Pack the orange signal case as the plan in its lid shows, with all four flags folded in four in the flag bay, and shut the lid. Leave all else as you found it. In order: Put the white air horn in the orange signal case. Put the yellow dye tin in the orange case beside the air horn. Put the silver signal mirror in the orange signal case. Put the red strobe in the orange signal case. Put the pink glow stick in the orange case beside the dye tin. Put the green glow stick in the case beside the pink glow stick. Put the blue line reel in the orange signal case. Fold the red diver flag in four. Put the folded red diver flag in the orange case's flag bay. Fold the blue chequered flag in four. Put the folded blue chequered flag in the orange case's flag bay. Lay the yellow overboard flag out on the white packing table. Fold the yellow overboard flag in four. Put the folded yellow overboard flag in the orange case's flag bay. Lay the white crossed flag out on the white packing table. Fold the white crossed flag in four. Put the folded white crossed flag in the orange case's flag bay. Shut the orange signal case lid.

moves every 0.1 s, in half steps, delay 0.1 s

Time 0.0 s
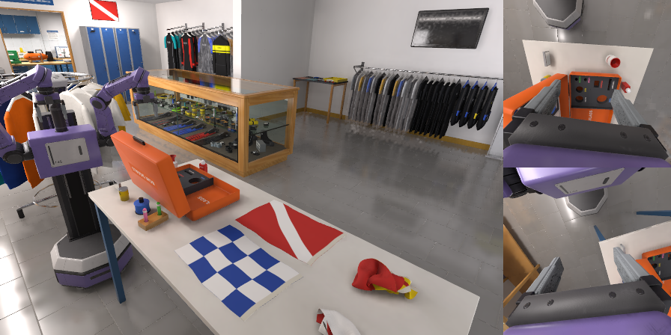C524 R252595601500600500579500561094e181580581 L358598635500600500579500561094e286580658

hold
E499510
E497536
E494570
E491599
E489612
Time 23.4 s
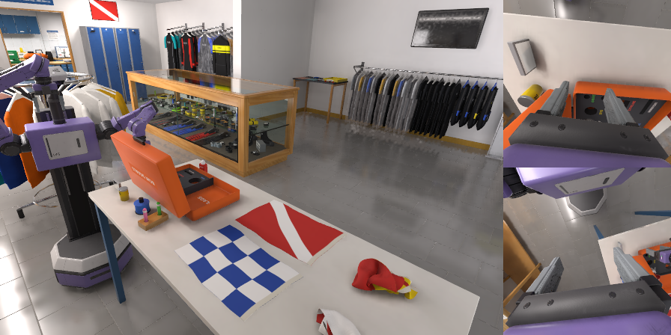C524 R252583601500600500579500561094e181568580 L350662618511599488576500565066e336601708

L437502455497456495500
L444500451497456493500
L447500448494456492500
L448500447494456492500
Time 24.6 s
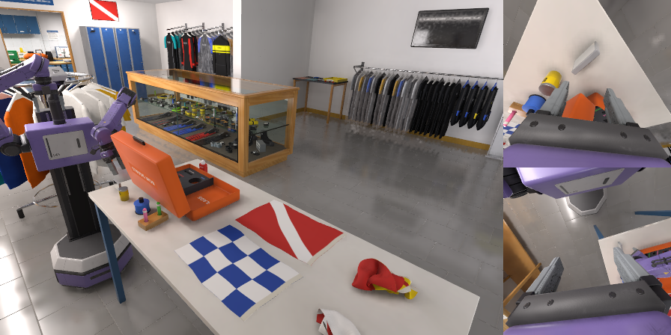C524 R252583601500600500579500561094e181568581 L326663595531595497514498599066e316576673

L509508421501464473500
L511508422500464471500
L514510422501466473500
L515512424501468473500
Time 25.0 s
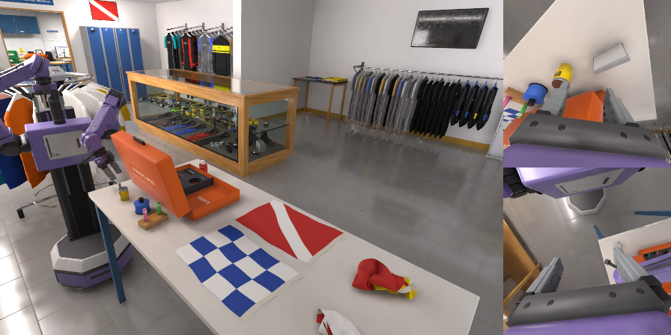C524 R252583601500600500579500561094e181568581 L327664583544590505494497600066e306577655

L519514433500474478500
L520516444500480482500e471548430
L521514459498486487500
L518514474
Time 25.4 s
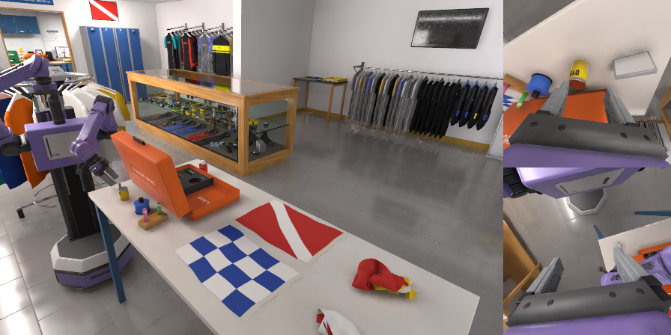C524 R252583601500600500579500561094e181568581 L329666572553584513478498598066e298583641

L513508485
L508504494
hold
hold
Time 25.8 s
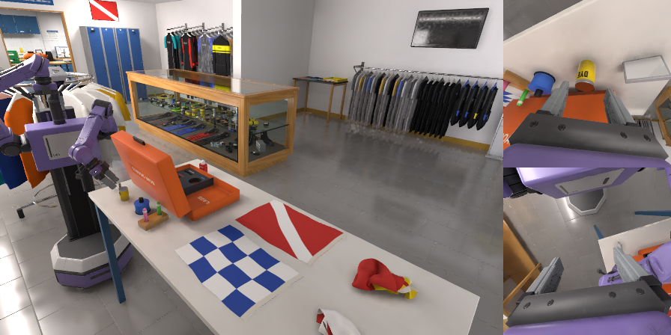C524 R252583601500600500579500561094e181568581 L332668569555582515475500597066e297587637

hold
L503504501
L505508502
L510514502
L515522504
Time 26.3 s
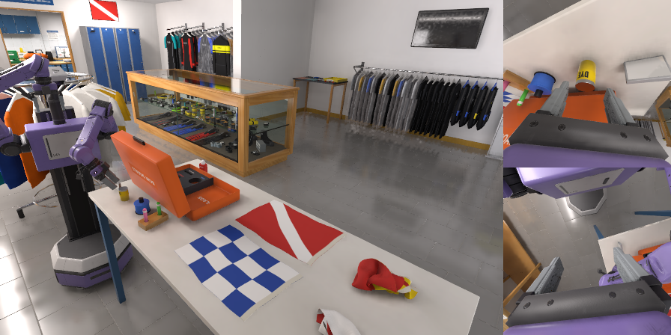C524 R252583601500600500579500561094e181568581 L332669569555582514475500597066e297587637

L521528503
L525534506500500500497
L527538505
L528538507
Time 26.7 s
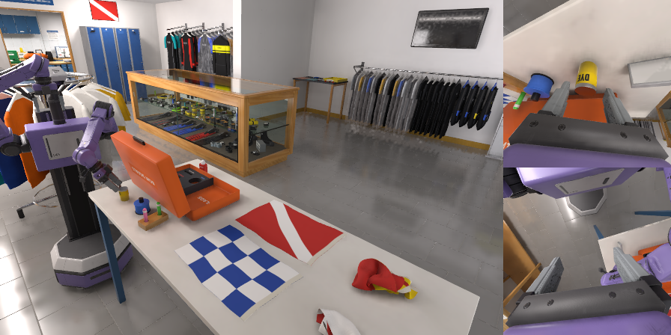C524 R252583601500600500579500561094e181568581 L335673569555582514475500597063e299589636

L525536506e520518495
L523532507
L518526505
L512518503
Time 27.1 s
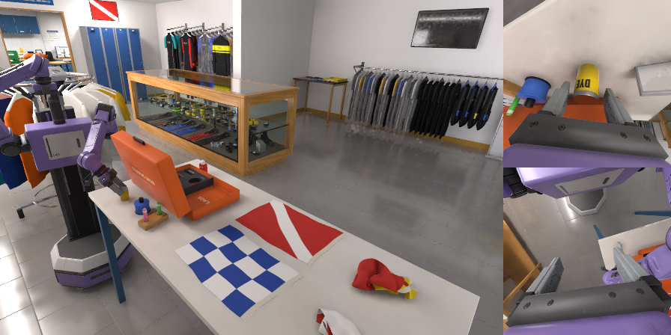C524 R252583601500600500579500561094e181568581 L339678570555582514475500597063e301592635

hold
L503504501
hold
hold
L500500500500500500460
